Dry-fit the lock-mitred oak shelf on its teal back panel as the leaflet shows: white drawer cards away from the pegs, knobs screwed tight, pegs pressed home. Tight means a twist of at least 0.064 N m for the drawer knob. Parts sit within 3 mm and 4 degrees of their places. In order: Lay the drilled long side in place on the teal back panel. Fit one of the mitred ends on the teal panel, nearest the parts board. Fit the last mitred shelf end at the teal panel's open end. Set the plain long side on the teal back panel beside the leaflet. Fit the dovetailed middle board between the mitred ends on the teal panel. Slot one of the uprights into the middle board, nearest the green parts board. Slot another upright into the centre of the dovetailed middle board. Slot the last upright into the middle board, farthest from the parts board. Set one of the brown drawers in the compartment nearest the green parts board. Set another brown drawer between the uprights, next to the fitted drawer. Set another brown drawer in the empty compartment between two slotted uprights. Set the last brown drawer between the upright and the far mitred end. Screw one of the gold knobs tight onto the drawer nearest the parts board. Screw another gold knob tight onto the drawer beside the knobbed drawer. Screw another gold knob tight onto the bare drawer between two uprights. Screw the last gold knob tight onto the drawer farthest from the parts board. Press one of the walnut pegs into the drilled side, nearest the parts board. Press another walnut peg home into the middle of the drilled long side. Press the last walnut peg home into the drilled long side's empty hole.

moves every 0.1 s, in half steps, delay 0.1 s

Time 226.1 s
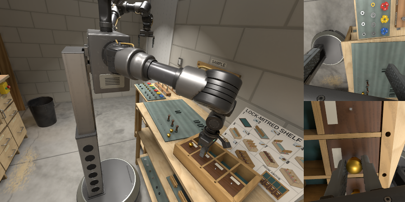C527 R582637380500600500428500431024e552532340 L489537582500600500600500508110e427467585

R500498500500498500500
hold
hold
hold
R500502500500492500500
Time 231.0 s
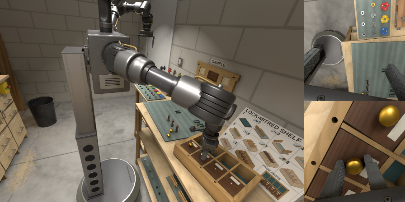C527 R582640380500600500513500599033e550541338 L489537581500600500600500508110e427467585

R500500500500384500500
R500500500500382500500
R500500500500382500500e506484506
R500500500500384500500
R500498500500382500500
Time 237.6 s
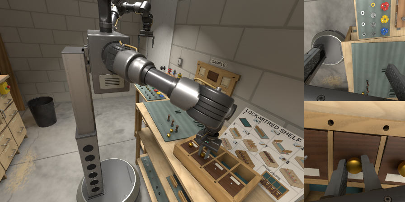C527 R582640380500600500428500569024e549543337 L488537582500600500600500508110e427468585

R500502500500572500500
R500502500500550500500
R500502500500540500500
R500502500500538500500
R500502500500538500500
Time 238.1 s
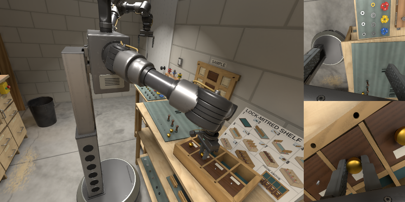C527 R582640380500600500480500598024e549545337 L489537581500600500600500508110e427468585

R500502500500554500500
R500502500500582500500e501500502
R500502500500582500500
R500502500500550500500
hold
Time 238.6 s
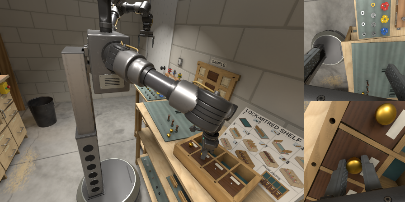C527 R582640380500600500532500595024e548545337 L489537581500600500600500508110e427468585

hold
hold
R500502500500498500509
hold
hold
hold
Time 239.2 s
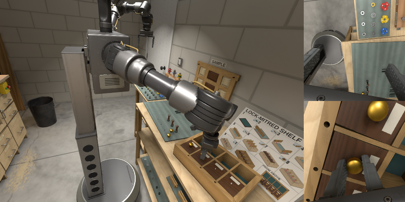C527 R582640380500600500539500592033e548546337 L489537581500600500600500508110e427468585

R500500500500476500500
R500500500500434500500
R500498500500400500500
R500498500500386500500
R500500500500382500500
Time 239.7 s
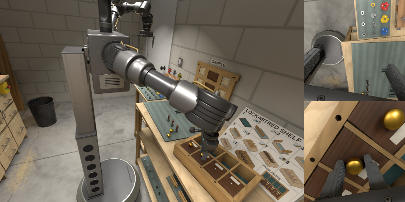C527 R582640380500600500504500600033e548545337 L489537581500600500600500508110e427468585

R500500500500384500500e504488502
R500500500500384500500
R498498501500384500500
R498500501500384500500
R500500500500384500500
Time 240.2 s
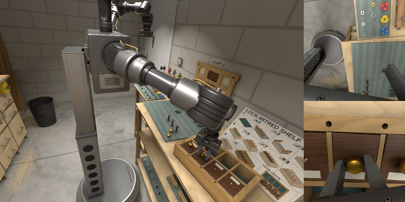C527 R582640380500600500419500558033e549543338 L489537581500600500600500508110e427467585

R499500498500382500500e504490502
R499500498500382500500
R500500500500382500500
R500500500500382500500
R500500500500384500500e506486506
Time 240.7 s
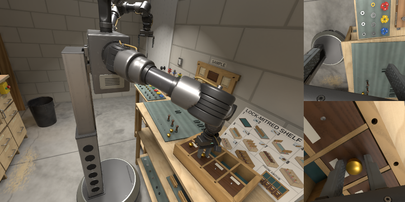C527 R582640380500600500407500464033e550541338 L489537581500600500600500508110e427468585

R500498500500384500500
R500498500500382500500
R500500500500382500500
R500500500500384500500
R500500500502382499500
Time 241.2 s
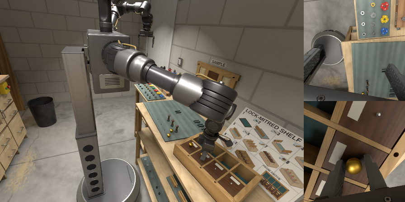C527 R582640380500600500478500402033e551539339 L489537581500600500600500508110e427468585

R498500501502384499500e505486504
R500500500500382500500
R500500500500384500500
R500500500500384500500
R500498500500382500500
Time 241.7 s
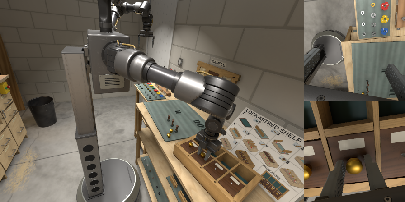C527 R582640380500600500569500428033e552536340 L489537581500600500600500508110e427468585

R500498500500382500500
R500500500500384500500e503484505
R500500500500384500500
R500500500500382500500
R500502500500382500500
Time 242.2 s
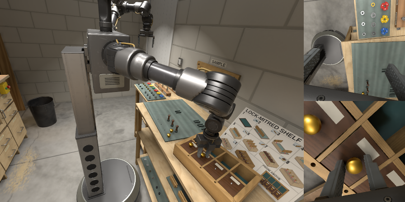C527 R582640380500600500598500517033e553534341 L489537581500600500600500508110e427467586

R500500500500408500500
R500498500500448500500
hold
hold
hold
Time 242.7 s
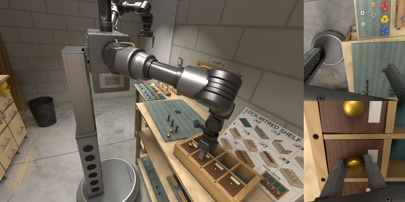C527 R582640380500600500569500572033e553533342 L489537581500600500600500508110e427467586

R500500500500502500489
hold
hold
hold
R500500500500524500500
R500500500500564500497
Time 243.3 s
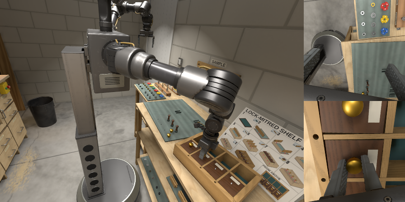C527 R582640380500600500570500572024e553533342 L489537581500600500600500508110e427467586

R500500500500600500500e498504497
R500500500502614499500
R500500500500618500500
R500500500500618500500
R500500500500616500500
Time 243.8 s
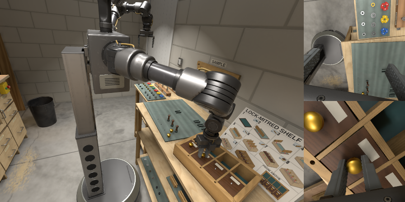C527 R582640380500600500600500504024e553534341 L489537582500600500600500508110e427468585

R500500500500616500500
R500500500500616500500e499506498
R500500500500616500500
R500500500500616500500
R500500500500618500500
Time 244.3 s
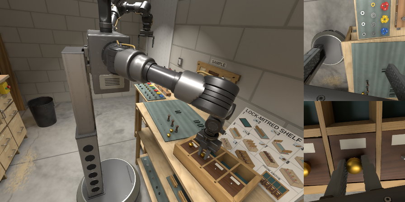C527 R582640380500600500559500419024e552537340 L489537581500600500600500508110e427468585

R500500500500618500500
R500500500500618500500
R500500500500618500500e500504500
R500502500500616500500
R500502500500614500500
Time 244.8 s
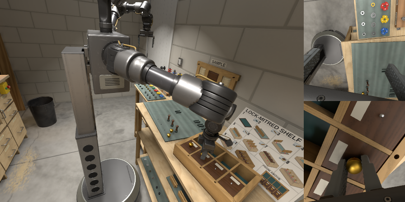C527 R582640380500600500464500407024e550539338 L489537581500600500600500508110e427468585

R500502500500616500500
R500502500500616500500
R499502498500618500500
R499502498500618500500
R499502498500616500500e497506499
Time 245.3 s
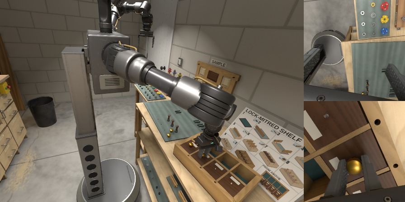C527 R582640380500600500403500478024e550542338 L489537581500600500600500508110e427468585

R500502500500616500500
R500502500500616500500
R500502500500616500500
R500502500501616502500e500504500
R500502500501618502500
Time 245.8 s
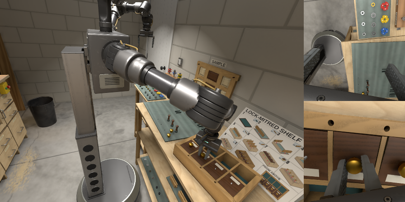C527 R582640380500600500427500569024e549544338 L489537581500600500600500508110e427467586

R500502500500616500500
R500502500500616500500
R500502500500616500500
R500502500500594500500
R500502500500552500500
